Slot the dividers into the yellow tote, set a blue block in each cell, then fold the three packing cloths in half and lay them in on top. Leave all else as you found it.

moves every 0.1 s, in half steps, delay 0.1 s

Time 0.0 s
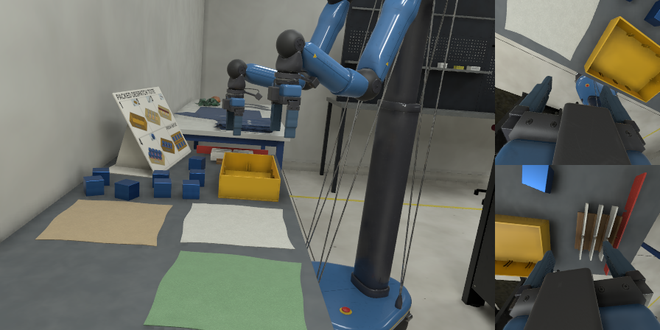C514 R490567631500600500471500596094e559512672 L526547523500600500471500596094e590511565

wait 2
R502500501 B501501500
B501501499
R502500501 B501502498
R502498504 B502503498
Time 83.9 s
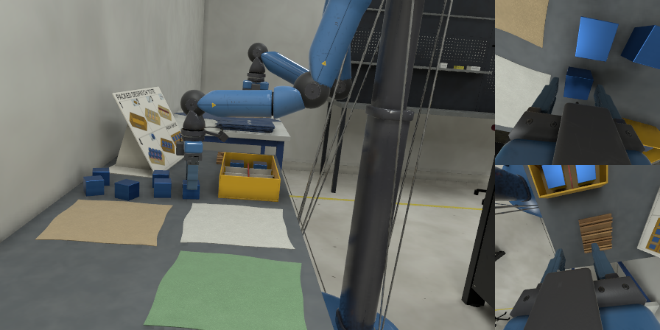C514 R508551636500600500400500499053e584516627 L465591531501600500483500598070e543515524

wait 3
L500500500500500500460
L500500500500500500460
L500500500500500500460
hold
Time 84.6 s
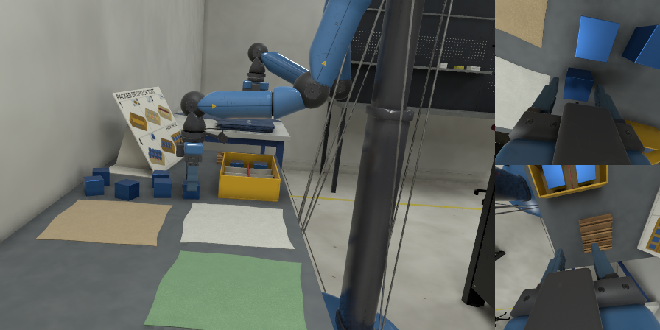C514 R508551636500600500400500499053e584516627 L465591531500600500483500598061e543515524

L500498500500500500460
L500498500500500500460
L500498500500500500490
L500498500500500500490
L500498500500500500490
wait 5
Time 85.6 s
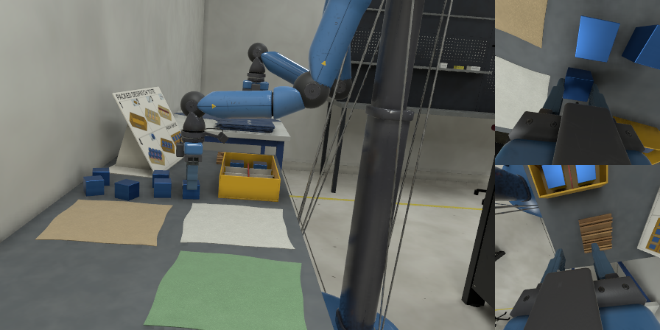C514 R508551636500600500400500499053e584516627 L465591531501600500483500598048e543515524

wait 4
L500488500
L500476500
L500458500
L500440500
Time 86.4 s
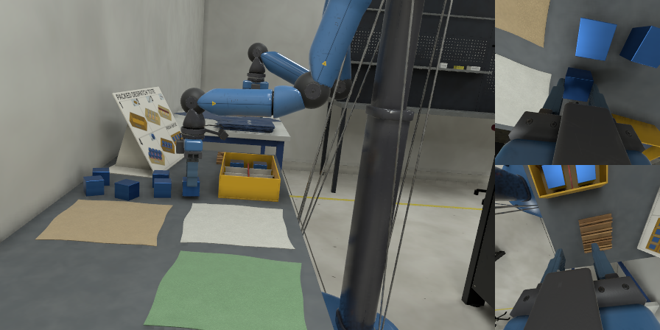C514 R508551636500600500400500499053e584516627 L465586531500600501483500598048e543516523

L502424501
L504420501
L518432506
L535450510498502499500
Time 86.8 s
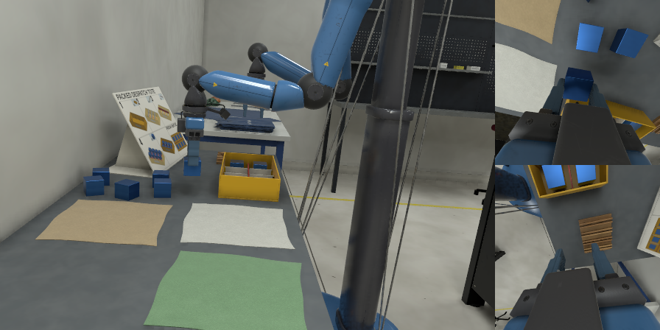C514 R508551636500600500400500499053e584516627 L466570531500600501483500599048e546516523

L558474514500506500500
L575490519500508500500
L584498520500508500500
L584500520500506500500
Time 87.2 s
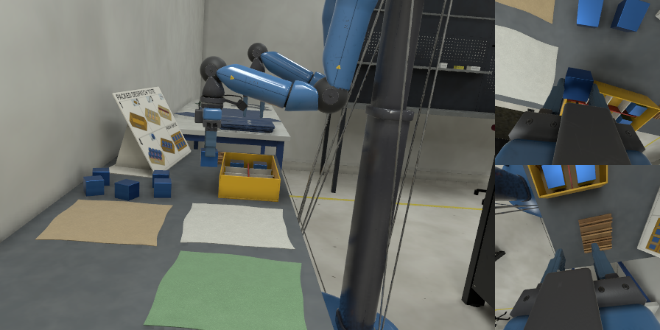C514 R508551636500600500400500499053e584516627 L481567535500600500488500599048e560518522

L581500521500506500500
L581500521500508500500
L582500519500508500500
L582498519500508500500
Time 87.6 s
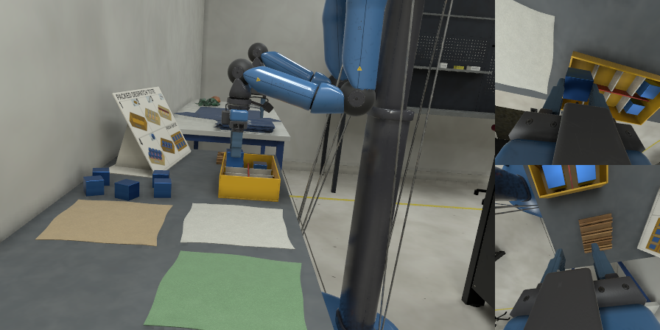C514 R508551636500600500400500499053e584516627 L499567540500600500493500600048e576518518

L583498522500508500500
L578502521500506500500
L560514513501504498500
L537526507501504498500
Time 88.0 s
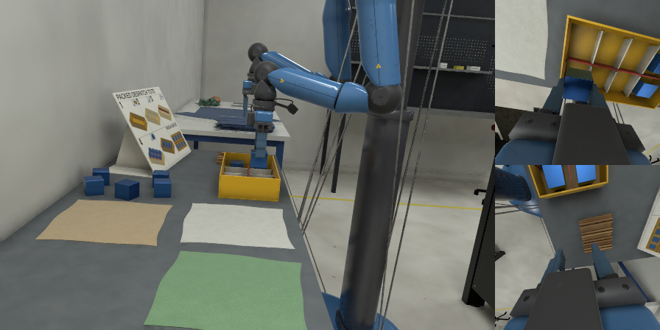C514 R509551636500600500400500499053e584516627 L516568544499600500498500600048e588515511

L517526504
L505520503
L500510500
L500502500
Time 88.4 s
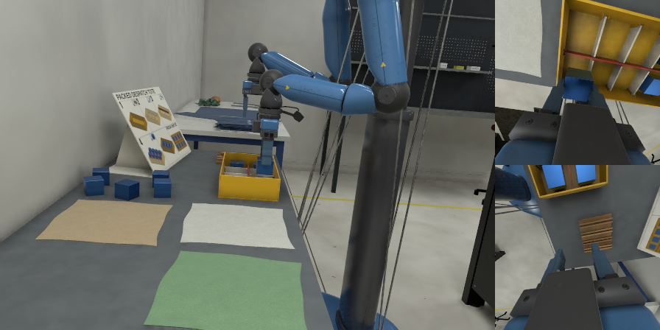C514 R508551636500600500400500499053e584516627 L518573544500600500499500600048e590514509

hold
hold
hold
L500502500
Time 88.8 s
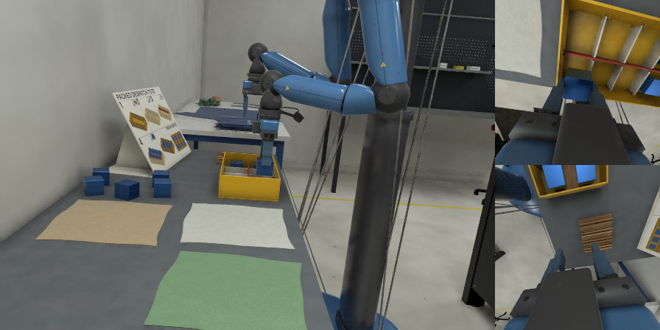C514 R508551636500600500400500499053e584516627 L518573544500600500499500600048e590514509

L500504500
L500506500
L500508500
L500510500
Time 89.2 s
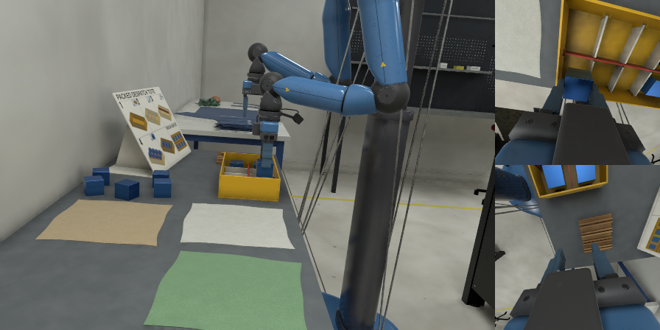C514 R508551636500600500400500499053e584516627 L518575544500600500499500600048e590514509

L500510500
L502508501
L500508500
L500510500
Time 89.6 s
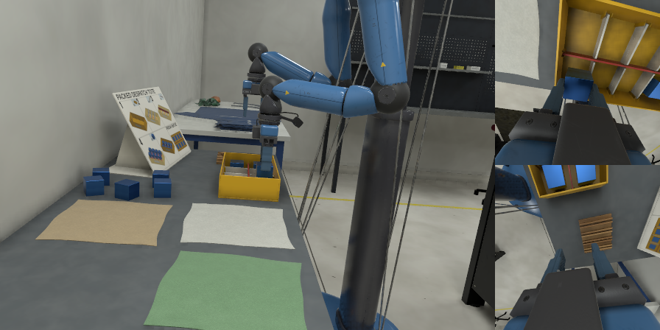C514 R508551636500600500400500499053e584516627 L518577544500600500499500600048e590514509

L500510500
L503508500
L500508500
L500510500
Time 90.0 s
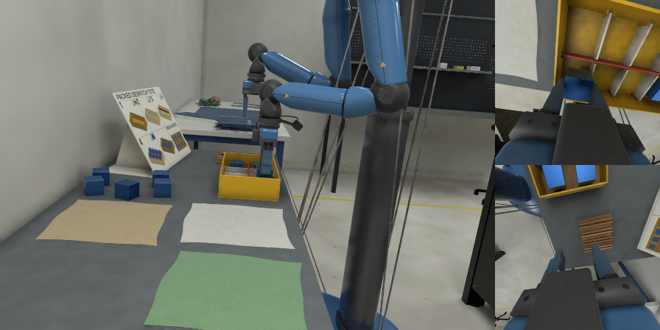C514 R508551636500600500400500499053e584516627 L518580544500600500499500600048e590514510

L500510500
L502508501
L500508500
L500510500
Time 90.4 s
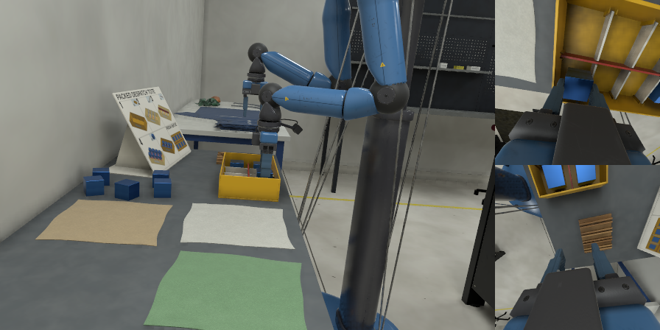C514 R508551636500600500400500499053e584516627 L518583544500600500499500600048e589514510

L500510500
L500508500
L500508500
L500510500
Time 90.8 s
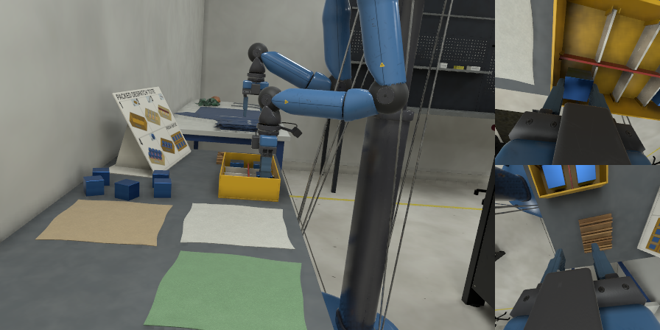C514 R508551636500600500400500499053e584516627 L518585544500600500499500600048e589514510

L500510500
L502508501
L502508501
L500510500
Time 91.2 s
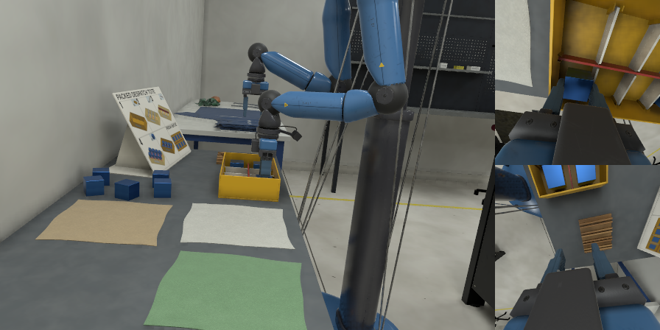C514 R508551636500600500400500499053e584516627 L518588544500600500499500600048e589514510

L500510500
L500506500
L500506500
hold
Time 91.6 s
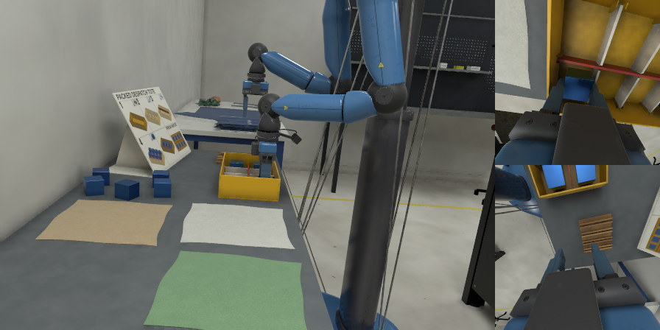C514 R508551636500600500400500499053e584516627 L518590544500600500499500600048e588514510

hold
L500498500
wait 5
L500500500500500500510
L500500500500500500505
hold
hold
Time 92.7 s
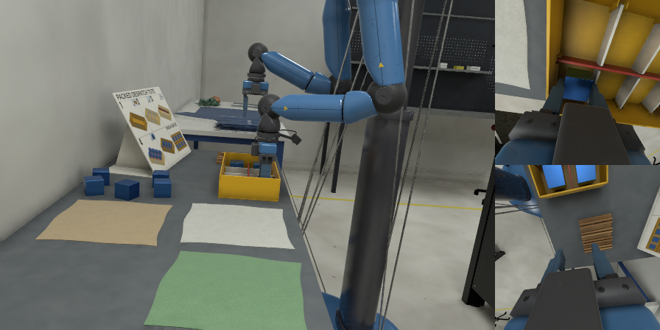C514 R508551636500600500400500499053e584516627 L518590544500600500499500600052e588514510

hold
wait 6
L501502498
hold
hold
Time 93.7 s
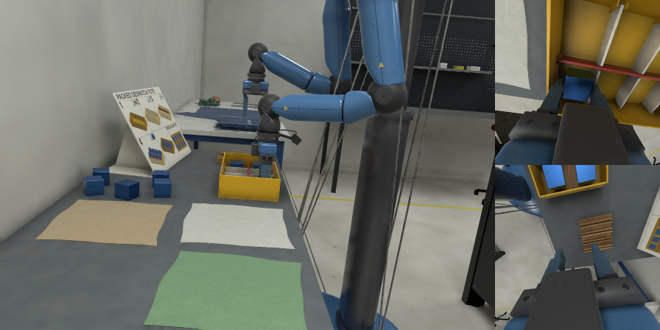C514 R508551636500600500400500499053e584516627 L518590544500600500499500600053e589514510

L500492500
L500480500
L500460500
L498444499500500500503
